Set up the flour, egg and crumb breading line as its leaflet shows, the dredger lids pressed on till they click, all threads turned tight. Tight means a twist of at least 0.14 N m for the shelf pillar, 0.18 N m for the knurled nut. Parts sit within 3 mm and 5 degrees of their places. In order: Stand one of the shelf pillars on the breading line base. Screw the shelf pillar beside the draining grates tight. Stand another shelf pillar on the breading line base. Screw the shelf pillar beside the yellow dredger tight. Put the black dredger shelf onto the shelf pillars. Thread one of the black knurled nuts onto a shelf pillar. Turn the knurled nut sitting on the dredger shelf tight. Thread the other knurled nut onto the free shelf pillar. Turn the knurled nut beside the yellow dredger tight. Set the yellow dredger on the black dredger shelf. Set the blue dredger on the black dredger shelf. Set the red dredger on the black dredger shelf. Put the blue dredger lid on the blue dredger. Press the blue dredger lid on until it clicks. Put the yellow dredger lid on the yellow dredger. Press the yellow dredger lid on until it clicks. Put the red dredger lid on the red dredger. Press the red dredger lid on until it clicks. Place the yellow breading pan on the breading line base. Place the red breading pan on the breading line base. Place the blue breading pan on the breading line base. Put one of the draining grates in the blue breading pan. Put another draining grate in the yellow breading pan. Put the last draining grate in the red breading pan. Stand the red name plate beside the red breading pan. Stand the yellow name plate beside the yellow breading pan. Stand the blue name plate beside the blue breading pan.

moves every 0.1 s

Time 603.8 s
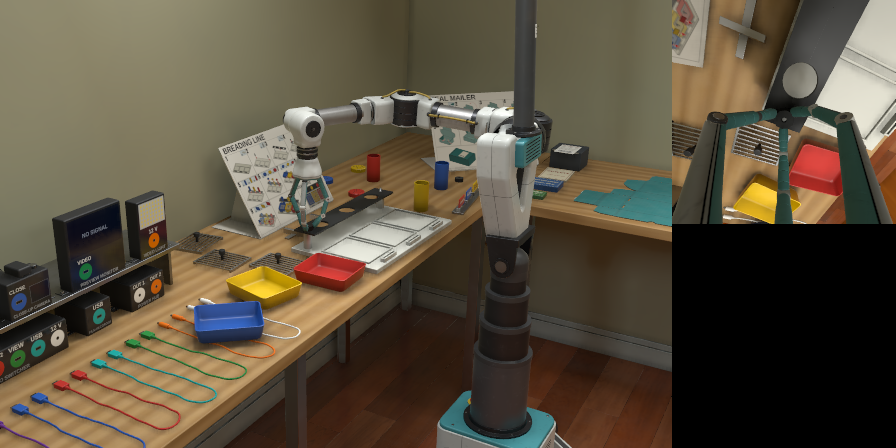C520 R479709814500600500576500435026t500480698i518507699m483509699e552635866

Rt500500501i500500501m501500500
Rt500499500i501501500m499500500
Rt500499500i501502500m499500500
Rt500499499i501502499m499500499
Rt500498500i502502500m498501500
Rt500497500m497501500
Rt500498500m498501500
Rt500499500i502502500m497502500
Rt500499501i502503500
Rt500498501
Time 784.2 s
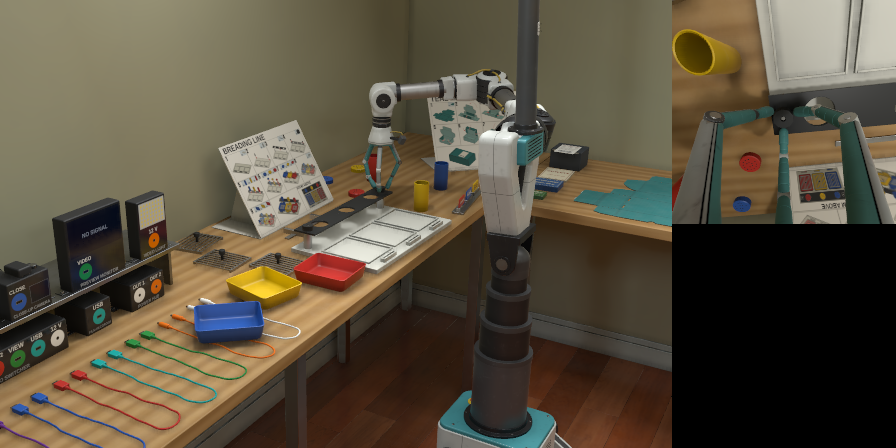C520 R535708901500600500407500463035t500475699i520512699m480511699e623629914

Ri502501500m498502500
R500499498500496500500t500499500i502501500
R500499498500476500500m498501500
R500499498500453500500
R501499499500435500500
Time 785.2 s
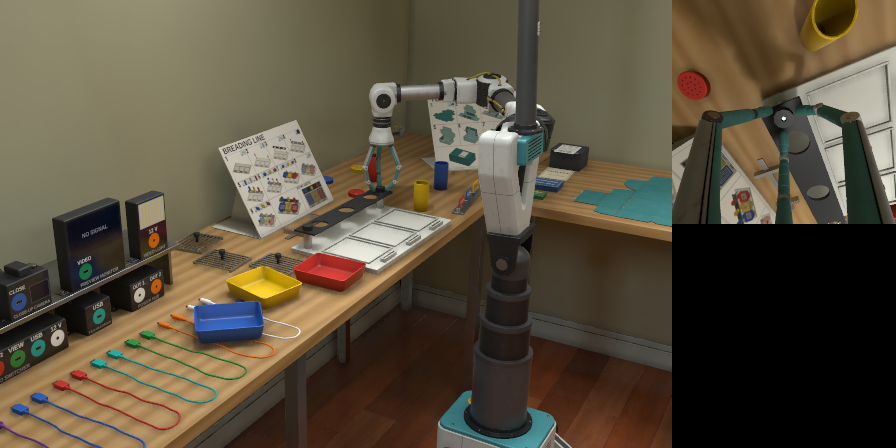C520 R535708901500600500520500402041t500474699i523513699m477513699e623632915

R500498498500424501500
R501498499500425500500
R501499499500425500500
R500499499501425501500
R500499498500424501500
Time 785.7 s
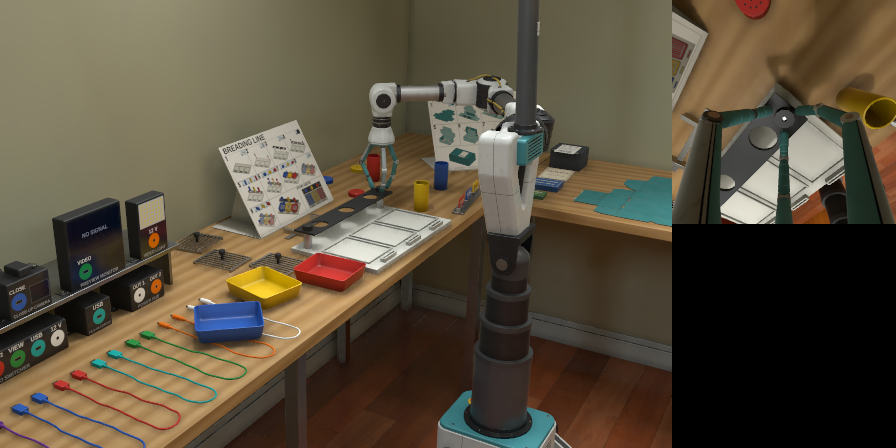C520 R535708901500600500596500472041t500474699i523513699m477513699e623634915

R500499499500424501500
R500498498500424500500e499474498
R500499498501425500500e500469497
R500497499501425501500
R501498499500425501500
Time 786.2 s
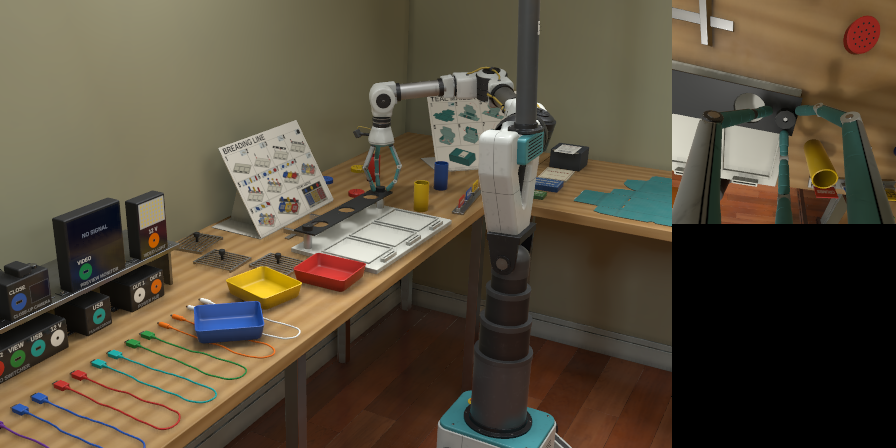C520 R535708901500600500569500572041t500474699i523513699m477513699e623627914

R501500500500425500500
R501499500500425500500e501503501
R501499498500425500500
R501498498500424500500
R500498498500424500500
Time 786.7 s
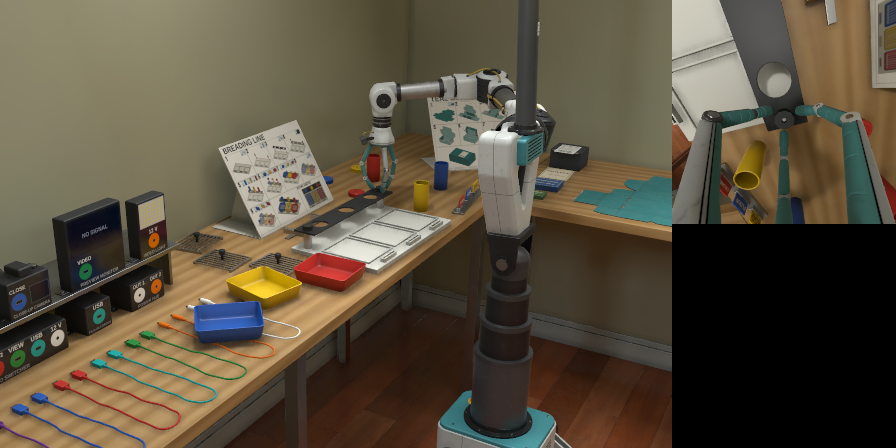C520 R535708901500600500468500595041t500474699i523513699m477513699e623628914

R500499499500425500500t500502500i498499500m502499500e502505501
R500499499500425501500t500504500i496498500m504498500
R500499499500429501500
R500498498500449500500t500504500i496498500m503498500e500500500
R501498498501472500500t500504500i496498500m503498500
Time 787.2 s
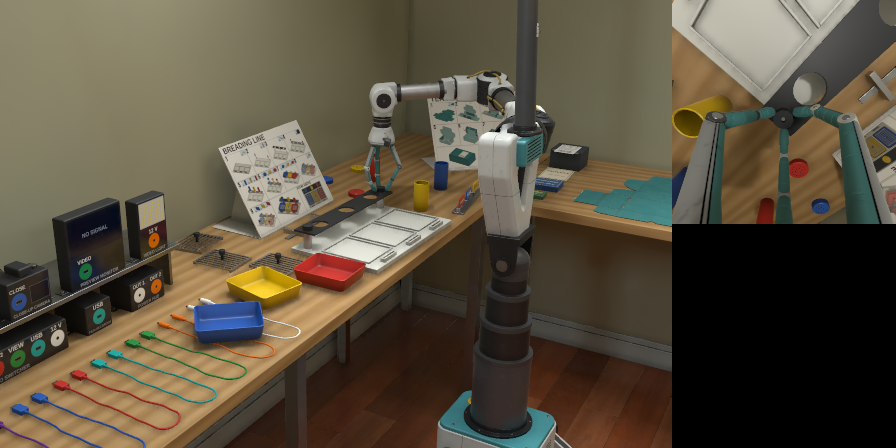C520 R535708901500600499404500529031t500478699i518511699m481511699e623630914

Ri497498500m503498500
Rt500504498i495496498m506497498
R500499499t500516495i480488492m521488492
Rt500527490i467481484m534481484
Rt500530488i464479482m537479482
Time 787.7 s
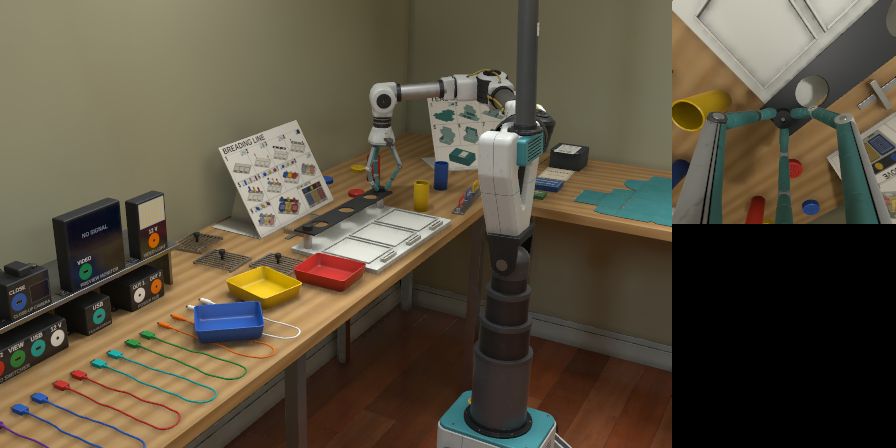C520 R535708901500600500403500525025t500481698i515509698m483510699e623629914

R500498499500504500500i466480482m535479482
R500498499500522500500t500527489i467481483m534479483
R500498499500544500500t500527490m534478483
R500498499500561500500t500524492i469484486m529479486
R500498499500568500500t500519494i475488490m523482490e500498500
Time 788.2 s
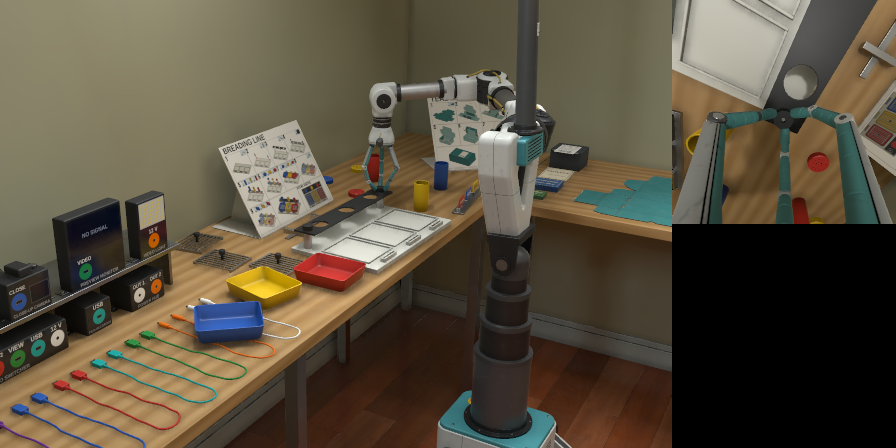C520 R535708901500600500426500567024t500481698i515508698m484511698e623629914

R500498499500570500500
R500498499500571500500t500519494i475488490
R500498499500571500500m523482490
R500498499499571500500e501497500
R501499499500570500500
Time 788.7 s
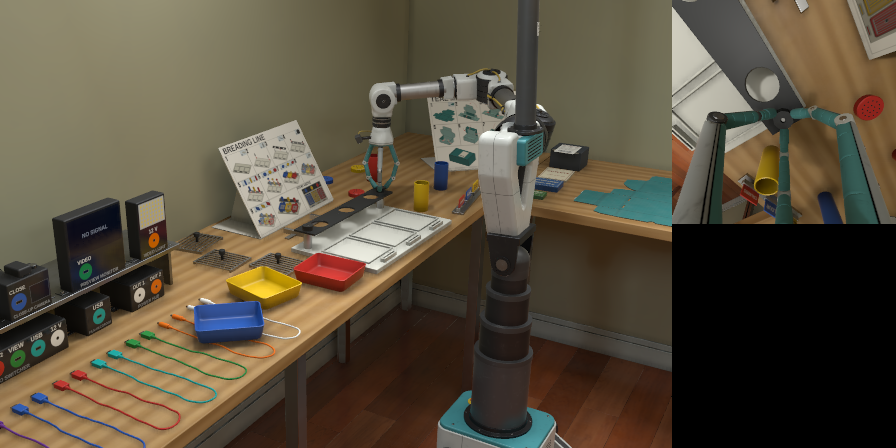C520 R535708901500600500509500600025t500481698i515509698m483510699e623628914

R501498499500570500500t500518494i477488490
R501499498500570500500
R501499498500571500500
R501498498500571500500
R500498498500571500500t500519493i475487489m525481488
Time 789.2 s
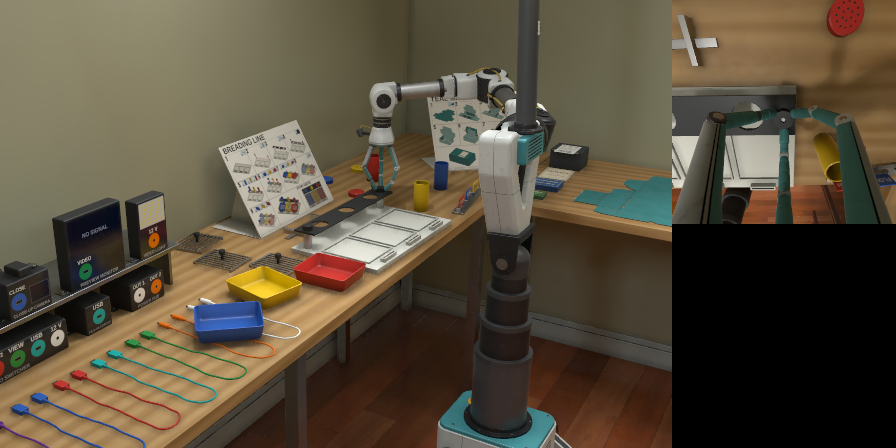C520 R535708902500600500593500536025t500481698i515509698m483510699e623627914

R500498498500570500500t500523492i471485487m528479486
R500498498500568500500t500525491i467483485m532477484
R500498498500556500500t500527490i465482483m534475482
R500498498500542500500i466482483
R500498498500530500500t500526490m533476482
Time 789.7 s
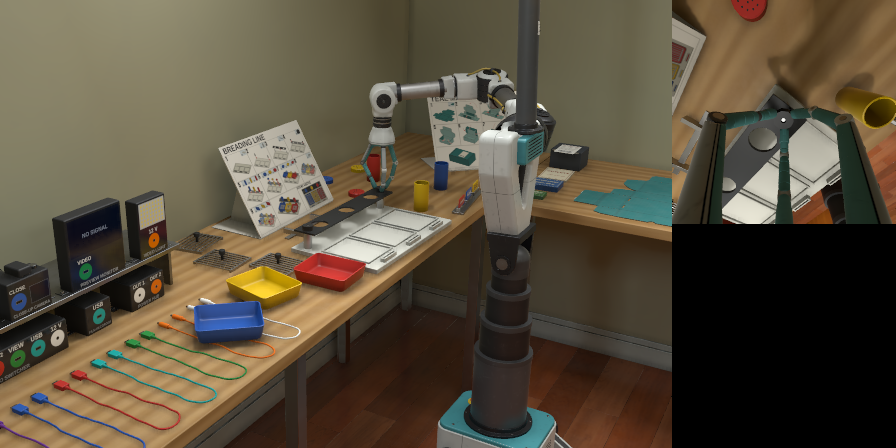C520 R535709902500600500590500456024t500481698i515509698m483510699e623628914

R500498498500526500500
R500498498500524500500
R500498498500524500500
R500498498500524500500
R500498498500524500500t500527490i465483483m533474482
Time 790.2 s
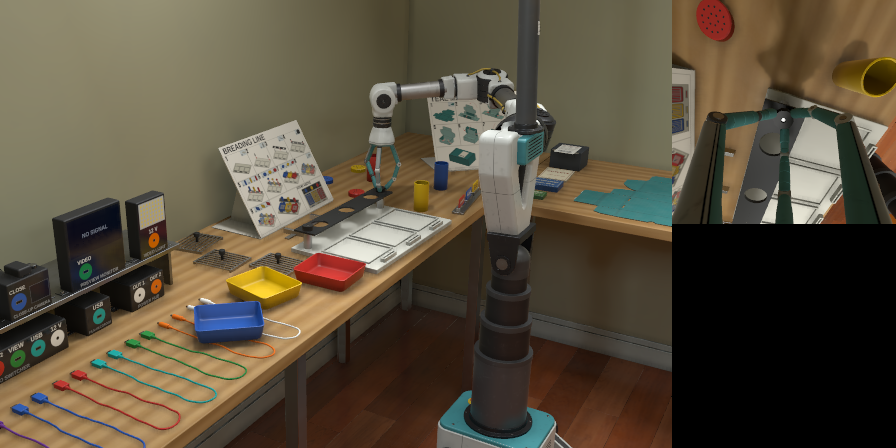C520 R535709901500600499569499427024t500481698i515508698m484511698e623628914

R499498498500524500500
R499498498501524500500
R499498498501525500500
R500498498501525500500i463484483m531473482
R500498498500525501500
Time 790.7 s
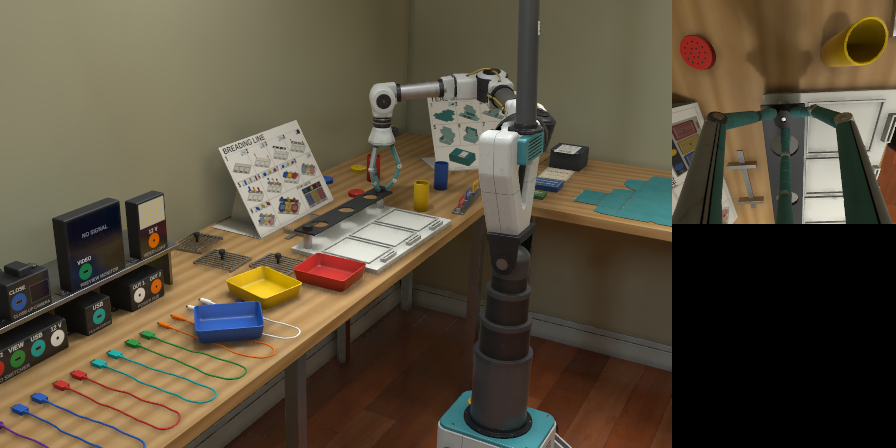C520 R535709901500600500539500408024t500481698i516507698m485511698e623628914

R500498499500523501500t500526490i463487483m529472483
R500498499500519500500
R500498499500514500500i462488483m527471483
R500498499500511500500
R500498499500509500500i460489483m527469483
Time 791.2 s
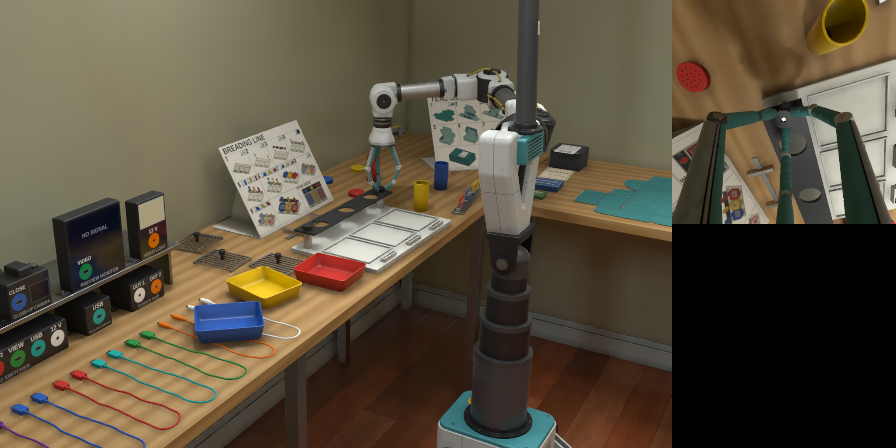C520 R535709901500600500517500401024t500481698i517506698m486512698e623628914

R500498499500509500500
R500499499500499500500i460490482m527468482
hold
Ri459491482m527467482
hold
